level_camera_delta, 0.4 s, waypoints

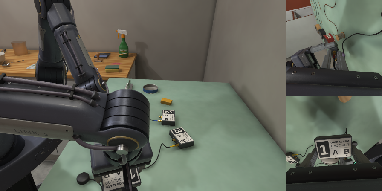R -52 360 311, -13 91 38, -95 0 -31, 84. L -90 349 334, 29 41 -86, 24 84 48, 15. Camera 467, 0 46 89, 100 -1 0

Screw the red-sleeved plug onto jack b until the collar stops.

R500500500500500500488 L501500500472460585500
